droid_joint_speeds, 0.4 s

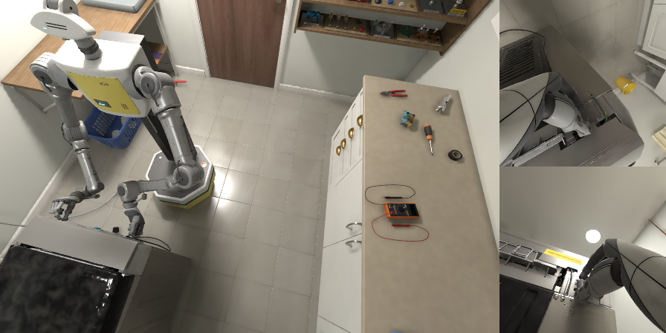R joints 9 20 -38 68 39 71 -13, 621 -225 -11, 97 23 9, -6 -11 99, 0, tips 18 43 123, 20 58 124, 7 47 76, -11 44 67. L joints 46 35 -94 99 -10 -87 -66, 640 164 -10, 97 23 11, -8 -10 99, 0, tips 18 -43 123, 21 -55 122, 7 -47 73, -11 -45 65. Torso joints 820. Base. Camera 708 713 1090, -44 -7 -90, -17 99 1

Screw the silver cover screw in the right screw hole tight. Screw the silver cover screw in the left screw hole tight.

[0.05, -0.23, 0.07, -0.15, 0.26, 0.26, 0.38, 1.00, 0.000, 0.000, 0.000, 0.000, 0.000, 0.000, 0.000, 0.000, 0.000, 0.000, 0.000, 0.000, 0.08, -0.19, -0.22, -0.26, 0.00, -0.37, -0.37, 1.00, 0.000, -0.004, -0.001, -0.001, 0.001, 0.000, 0.000, 0.000, 0.000, 0.000, 0.000, 0.000, 0.000, 0.000, 0.000, 0.000]
